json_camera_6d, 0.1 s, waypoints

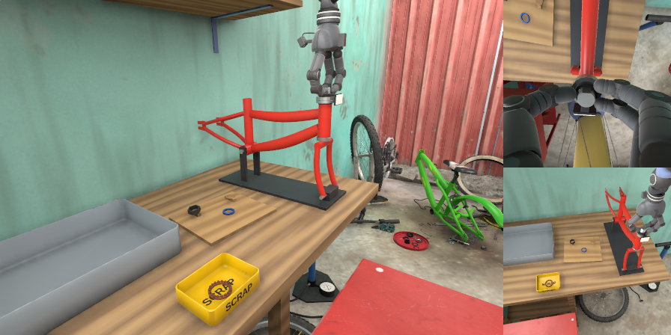R 207 -209 809, 3 94 33, 63 -28 72, 25, tips 0 -28 159, 15 19 160, -15 22 160. Base. Camera 1169, -4 -95 -32
{"arm": {"position": [0.207, -0.209, 0.809], "rotation": [-0.772, -0.186, 0.608, 0.635, -0.276, 0.722], "gripper": 0.025, "thumb": [0.000, -0.028, 0.159], "index": [0.015, 0.019, 0.160], "middle": [-0.015, 0.022, 0.160]}, "base": [0.000, 0.000, 0.000]}

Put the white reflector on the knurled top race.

{"arm": {"position": [0.207, -0.208, 0.809], "rotation": [-0.772, -0.187, 0.608, 0.635, -0.277, 0.721], "gripper": 0.032, "thumb": [0.000, -0.032, 0.159], "index": [0.015, 0.023, 0.160], "middle": [-0.015, 0.026, 0.161]}, "base": [0.000, 0.000, 0.001]}
